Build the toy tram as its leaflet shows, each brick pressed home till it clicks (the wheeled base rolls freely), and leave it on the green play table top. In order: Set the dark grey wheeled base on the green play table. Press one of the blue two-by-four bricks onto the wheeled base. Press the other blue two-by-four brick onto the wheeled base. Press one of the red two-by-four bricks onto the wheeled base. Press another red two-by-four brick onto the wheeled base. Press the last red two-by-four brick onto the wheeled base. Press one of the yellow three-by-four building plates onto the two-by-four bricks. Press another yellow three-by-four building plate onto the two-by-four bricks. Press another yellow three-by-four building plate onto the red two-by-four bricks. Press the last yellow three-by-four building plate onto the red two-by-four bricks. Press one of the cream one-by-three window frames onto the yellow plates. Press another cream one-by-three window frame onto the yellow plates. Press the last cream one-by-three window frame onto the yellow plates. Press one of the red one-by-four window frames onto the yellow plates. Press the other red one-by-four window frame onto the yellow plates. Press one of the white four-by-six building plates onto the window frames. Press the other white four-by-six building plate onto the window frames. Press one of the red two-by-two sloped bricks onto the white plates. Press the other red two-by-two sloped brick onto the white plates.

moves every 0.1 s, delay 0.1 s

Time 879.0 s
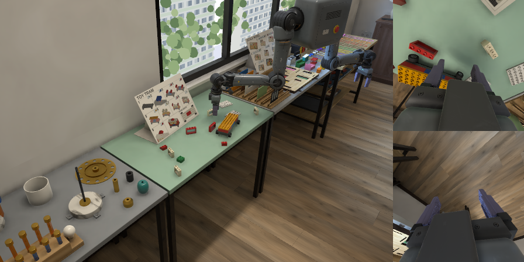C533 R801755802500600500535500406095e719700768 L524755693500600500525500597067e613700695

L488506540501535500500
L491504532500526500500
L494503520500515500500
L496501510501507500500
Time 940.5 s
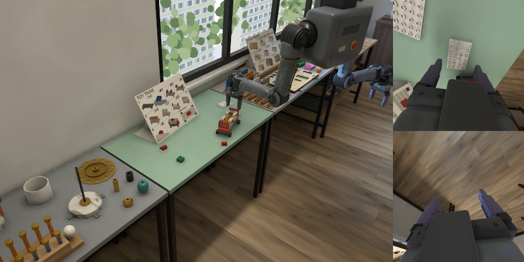C533 R797755730500600500534500406095e716700696 L554757711500600500575500434077e604700638

L500500500
hold
hold
L504506506
L507514510
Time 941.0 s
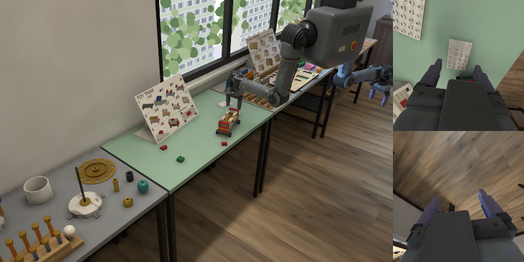C533 R797755730500600500534500406095e716700696 L555757711500600500575500434077e604700638

L505522508
L502526503500500500488
L501522500
L500514500
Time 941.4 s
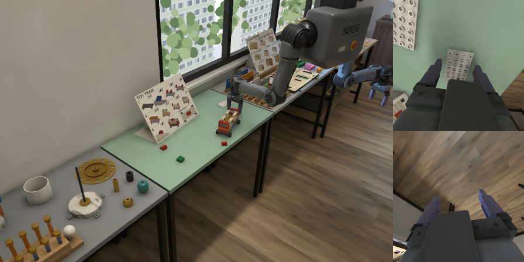C533 R797755730500600500534500406095e716700696 L557767714500600499575500434077e600699638

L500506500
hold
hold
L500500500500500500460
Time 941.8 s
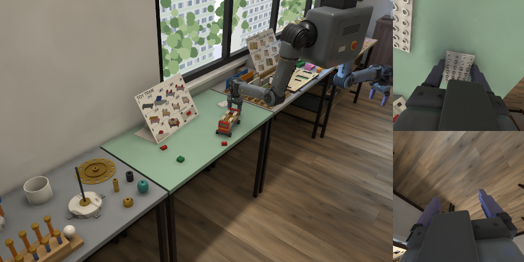C533 R797755730500600500534500406095e716700696 L557770714500600500575500434065e599699637

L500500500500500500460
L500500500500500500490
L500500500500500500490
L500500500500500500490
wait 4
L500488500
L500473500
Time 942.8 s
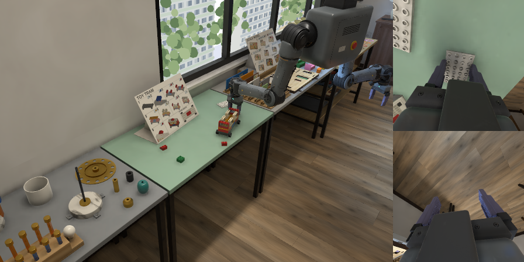C533 R797755730500600500534500406095e716700696 L557770714500600500575500434057e599699637

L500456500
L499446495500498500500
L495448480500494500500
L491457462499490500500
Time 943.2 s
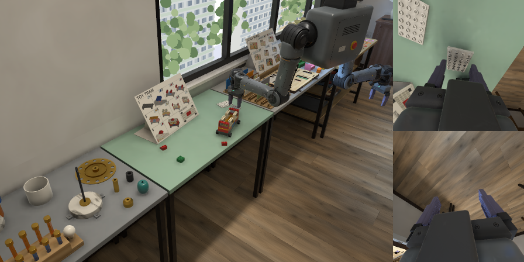C533 R797755730500600500534500406095e716700696 L556752713500600501576501435057e606700640

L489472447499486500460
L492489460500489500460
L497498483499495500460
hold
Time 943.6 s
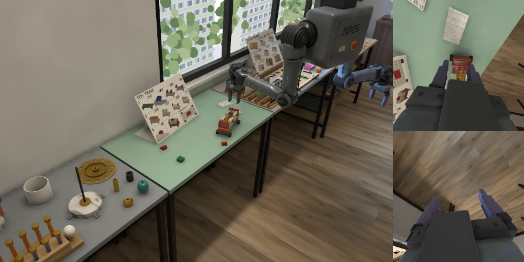C533 R797755730500600500534500406095e716700696 L553739695500600501586501448047e617700636

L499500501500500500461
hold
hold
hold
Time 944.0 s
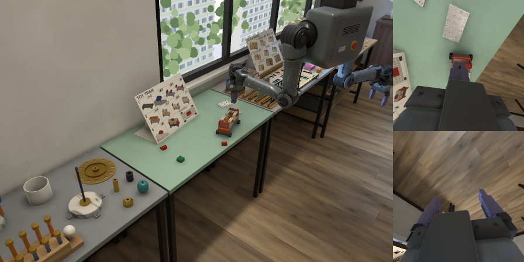C533 R797755730500600500534500406095e716700696 L552739695500600500586500449002e617700636

L502504508500502500540
L503510516500504500540
L505519525500506500540
L506526532500508500540
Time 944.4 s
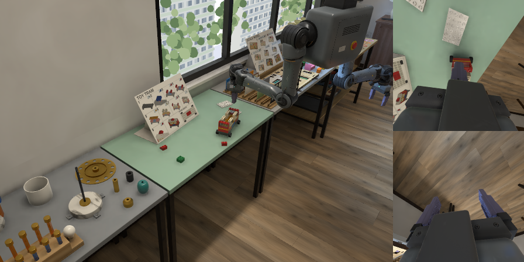C533 R797755730500600500534500406095e716700696 L553741698500600500585500447000e615700636

L507529532500509500540
L506527528500508500540
L504521520501505500540
L502514512501502500538
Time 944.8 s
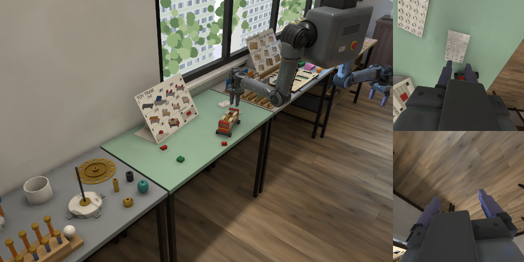C533 R797755730500600500534500406095e716700696 L556753712500600499577500436039e606700639

L501507505
L501502502
hold
hold
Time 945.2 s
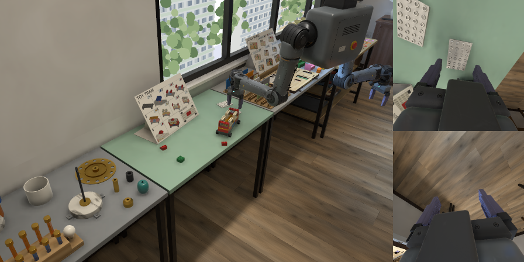C533 R797755730500600500534500406095e716700696 L556757715500600500576500435077e603699640

hold
L504507506500501500500
L507514511
L505522508
L501526503500500500488
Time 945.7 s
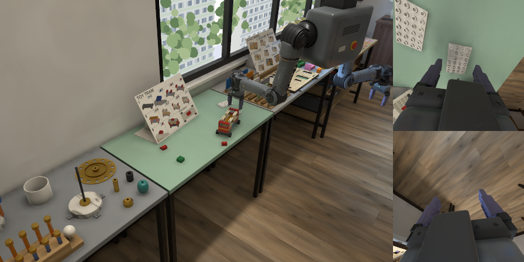C533 R797755730500600500534500406095e716700696 L558760718500600500575500434077e602699640

L500522499
L500514499
L500506500
hold
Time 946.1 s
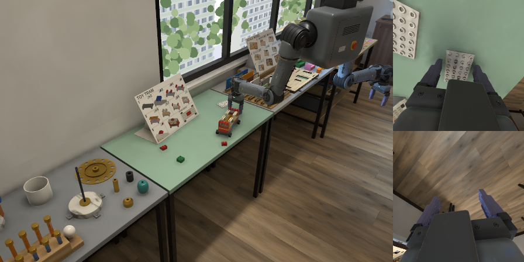C533 R797755730500600500534500406095e716700696 L558769718500600500575500434069e598699640

hold
L500500500500500500460
L500500500500500500460
L500500500500500500490
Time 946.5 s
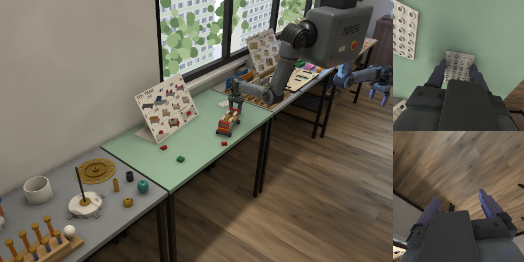C533 R797755730500600500534500406095e716700696 L558770718500600500575500434057e598699640

L500500500500500500490
L500500500500500500490
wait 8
L500490500
L500478500
L500465498500499500500
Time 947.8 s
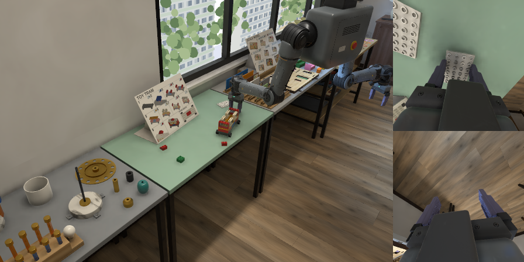C533 R797755730500600500534500406095e716700696 L558767718500600500575500434057e598699640

L499455494
L497452486500497499500
L494455476499495499500
L490467463499492500500
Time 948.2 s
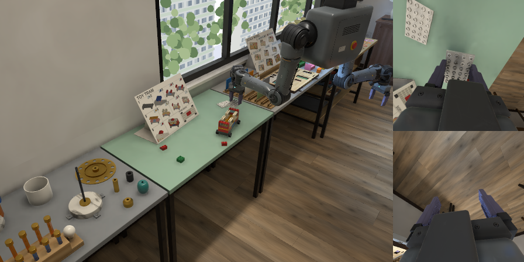C533 R797755730500600500534500406095e716700696 L557747714500600501578500437057e607699641

L488480453499488500500
L487489448499487500500
L487494450500488500500
L490502462500491500500
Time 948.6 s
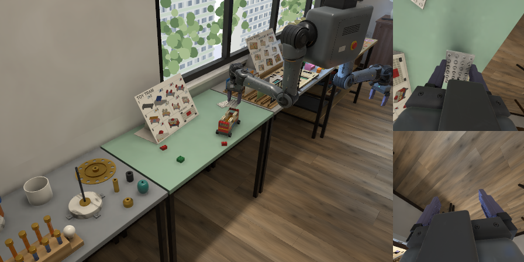C533 R797755730500600500534500406095e716700696 L552739693500600500587500451057e617700637

L494508475499494500500
L497510488
L498509497
L500507500
